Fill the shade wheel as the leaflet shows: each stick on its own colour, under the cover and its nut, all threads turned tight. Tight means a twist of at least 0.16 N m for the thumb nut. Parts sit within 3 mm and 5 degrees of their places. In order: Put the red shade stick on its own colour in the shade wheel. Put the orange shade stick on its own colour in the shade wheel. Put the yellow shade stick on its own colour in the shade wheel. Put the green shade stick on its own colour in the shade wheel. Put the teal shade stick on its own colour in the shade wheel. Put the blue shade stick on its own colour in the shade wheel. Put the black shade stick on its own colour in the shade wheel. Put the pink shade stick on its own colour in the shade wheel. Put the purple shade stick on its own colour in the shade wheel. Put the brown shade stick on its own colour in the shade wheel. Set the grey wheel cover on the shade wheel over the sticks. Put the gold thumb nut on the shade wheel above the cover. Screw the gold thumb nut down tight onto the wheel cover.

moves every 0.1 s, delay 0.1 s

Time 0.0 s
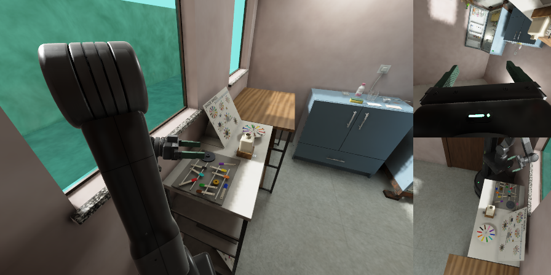C533 R497590369598515511485532593110e466515307 E480533

hold
E491504
E470512
E438525
E406539
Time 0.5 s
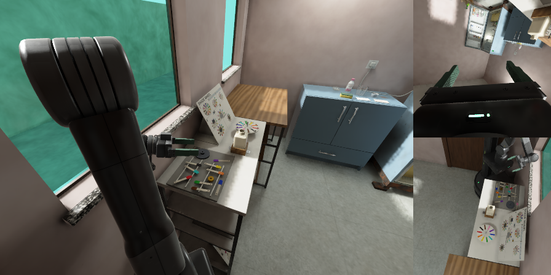C536 R482589368597515521475532591110e458514303 E474536

E378550
E361557
E355560
E362557
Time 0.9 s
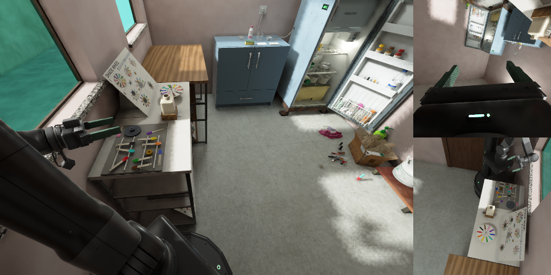C549 R411585339570515569430532564110e425510271 E442549

E380549
E409537
E444523
hold
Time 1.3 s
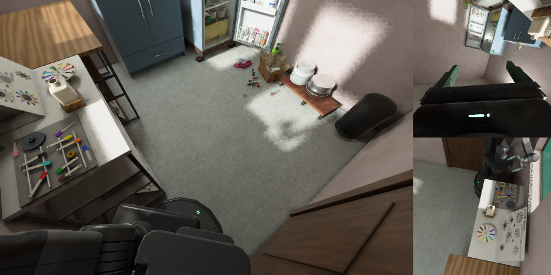C559 R374582292534515593409532528110e415507237 E416560

hold
hold
hold
hold
hold
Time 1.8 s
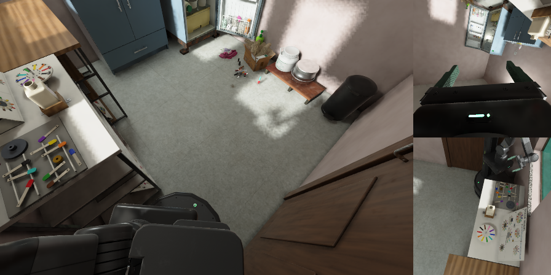C560 R372581288530515594408532524110e415506234 E414561

hold
B496495498
B489486493
B480475488
B472465485
B466459482
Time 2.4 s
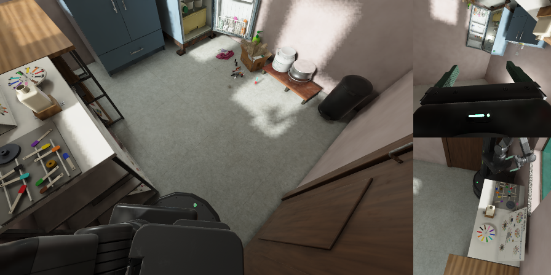C560 R372581288530515594409532524110e418506237 E414561

B462455479
B461453478
B463454479
R500500500 B466458481
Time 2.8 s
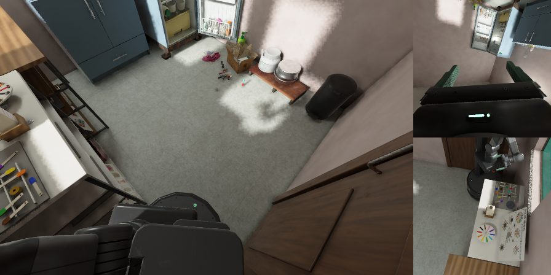C560 R372581288530515594408532524110e417506237 E414561

B471465484
B478473487
B486483492
hold
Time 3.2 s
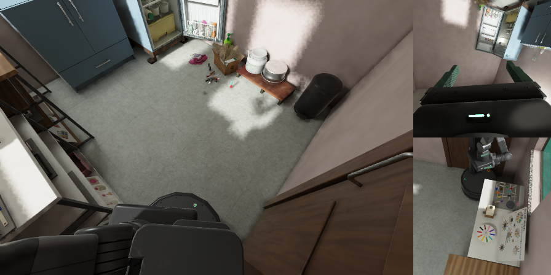C560 R372581287530515594408532524110e415506234 E414561

B501493497
B504484494
B505472490
B506462486
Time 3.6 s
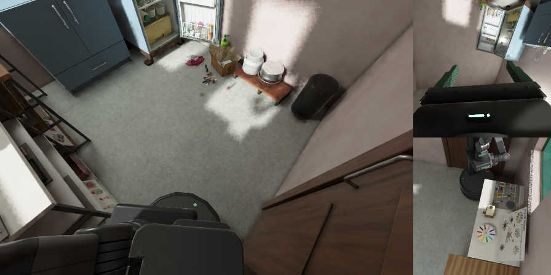C560 R372581288530515594408532524110e415506237 E414561

B507453483
B508446481
B509440479
B509436477
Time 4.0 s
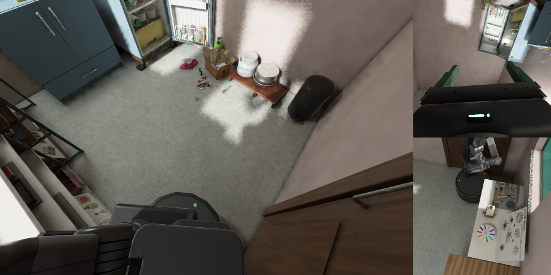C560 R372581288530515594408532524110e415506238 E414561

B509434476
B510435476
B510438477
B509442479
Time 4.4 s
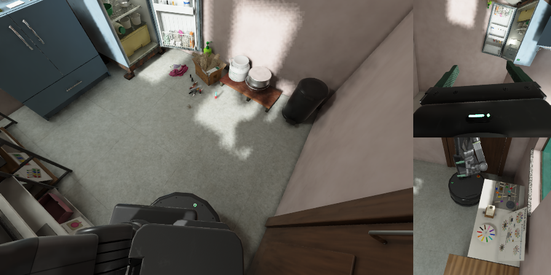C560 R372581288530515594409532524110e415506234 E414561

B508447481
B507455483
B505464487
R501499498 B504474491
